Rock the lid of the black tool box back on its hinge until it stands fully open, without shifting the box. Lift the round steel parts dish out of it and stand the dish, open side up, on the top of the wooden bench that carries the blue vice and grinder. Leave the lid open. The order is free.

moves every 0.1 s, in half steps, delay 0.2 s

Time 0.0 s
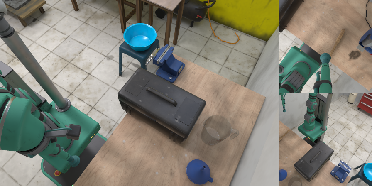C560 R451655282509600500524498403040e379621339

hold
R504506508504498496500
R511520523510496491500
R522538535515494485500
R537552546523492479500
R545560550527490476500
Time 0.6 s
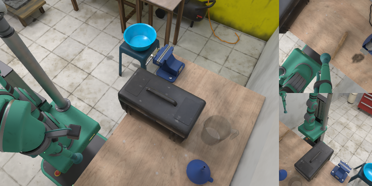C560 R455662288517598509527504404040e377621342

R549560545527490474500
R548560543527490474500
R547562545527490474500
R543562550527488474500
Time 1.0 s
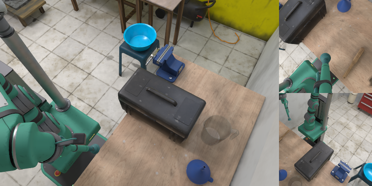C560 R464674297531591528536516408040e376622345

R539560554527490474500
R533560560527490474500
R528560567527490474500
R524560573527490474500
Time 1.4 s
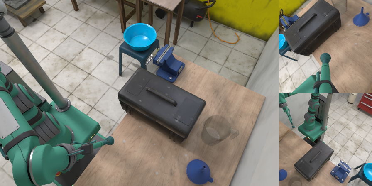C560 R473688310544576548547526416040e377623345

R520562579525490475500
R517564583525490475500
R513564585525490477500
R507564584525490477500
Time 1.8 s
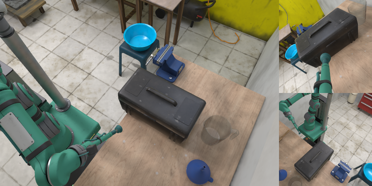C560 R478702327552555565559532426040e378623343

R503562584525490479500
R499564582523492481500
R496566578519492481500
R495558562515494483500
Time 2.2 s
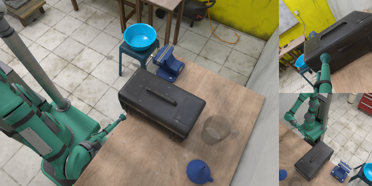C560 R479717346554533577570534437040e387624333

R500548540511496489500
R501530520506498494500e540518472
R500510506e512510493
R498500502500500500500
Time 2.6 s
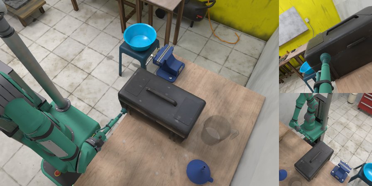C560 R479728356554521582575533442040e400628323

hold
hold
R504500506
R511502519
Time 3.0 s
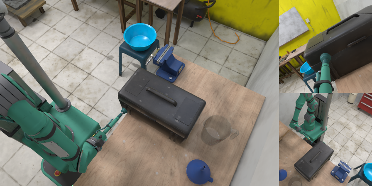C560 R479728357554521582575533442040e400628323

R518504531
R522506535
R520508531
R515506523
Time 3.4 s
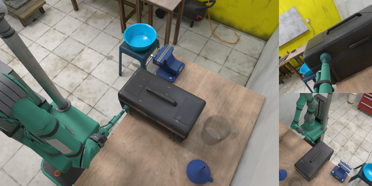C560 R482729363554521582575533442040e402628323

R511502515
R507500510
R502500504e488514507
R502500502
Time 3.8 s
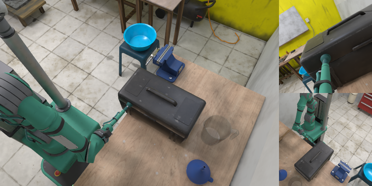C560 R485730367554521582575533442040e404629324

hold
R500498500500500500460
hold
hold
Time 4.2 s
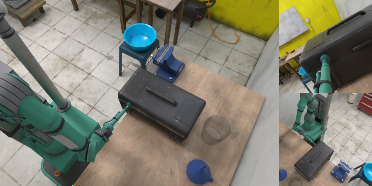C560 R485731367554521582575533442040e403630324

Re492508502
hold
hold
hold
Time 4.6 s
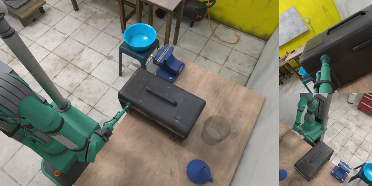C560 R485730367554520582575533443000e403630324

hold
R500488502494500504500
R502476502490500507500
R504462504486500509500
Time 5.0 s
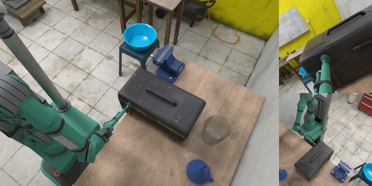C560 R485730367553521582575533443000e402630325

R506452508482502509500e402486545
R511442513480502509500
R513436517479502511500
R515436521479502511500
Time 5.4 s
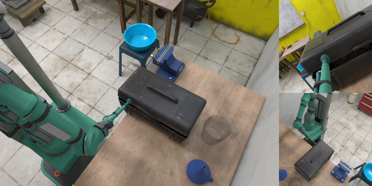C560 R486720369552536578572531438000e382626334

R517438525479502511500
R520442527479502511500
R522444531479500511500
R526446535481500513500
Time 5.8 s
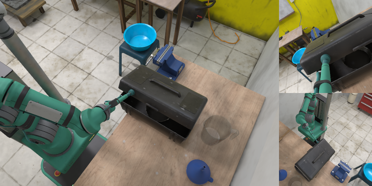C560 R490706375547558567567526430000e367626335

R528446538481502513500
R530450542479502511500
R533452546479500513500
R537456552477500513500
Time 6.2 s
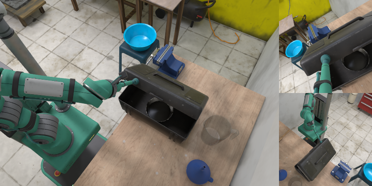C560 R495696382542572555564520425000e370624330

R539462556477500513500
R541470558479500513500
R541476558479500511500
R539484556479500511500
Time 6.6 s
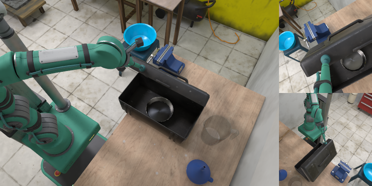C560 R503687394533586538561511422000e388622332

R539490552481498511500
R537496550484498509500
R535500546484498509500
R533502544484498509500e575522556
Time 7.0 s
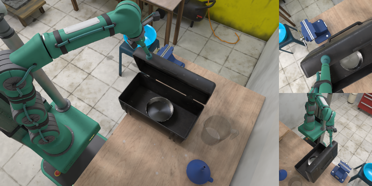C560 R511684406525594521560502420000e409624343

R532506542486498509500
R530508538488498507500
R528510534490498505500
R528512533490496505500
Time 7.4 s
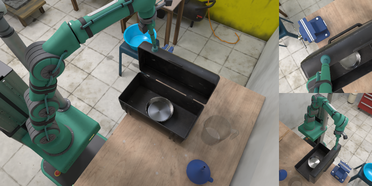C560 R517684415516598507560496420000e427632358

R526514529490496505500
R524514527490498505500
R519514517494498502500
R515516511498498502530
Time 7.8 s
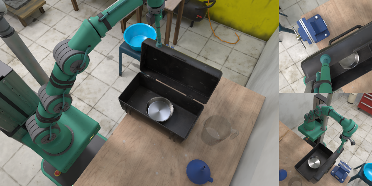C560 R522686422511599497560491421000e442646372

R510514503
hold
hold
R504500496
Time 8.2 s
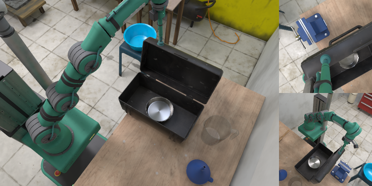C560 R523688425509599495561490421040e447652376

hold
hold
hold
hold
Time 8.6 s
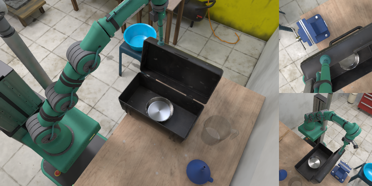C560 R524688425510599496561491421040e445651375

R500486492506498494500
R499470490509496487500
R495462482513496483500
R495466480515498481500
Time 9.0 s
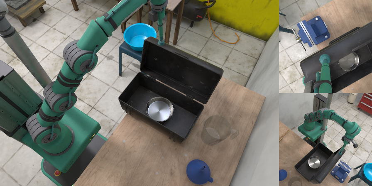C560 R524684424517599500561490422040e441645371

R495466478515498481500
R494480472515498481500
R494492466513498479500
R490494463513498477500
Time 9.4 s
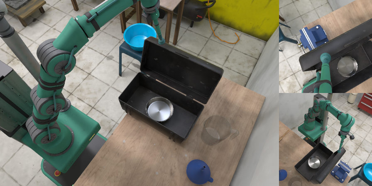C560 R523679420529595510561490421040e425631358

R490498459515496477500
R491498452517496475500
R493510440515498477500
R492526428513498479500
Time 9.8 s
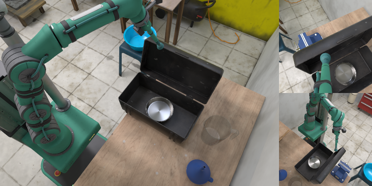C560 R521679411545587522561488421040e406623343

R496546426505500490500
R500564430496502504500
R507578438489502517500
R509580439485502523500
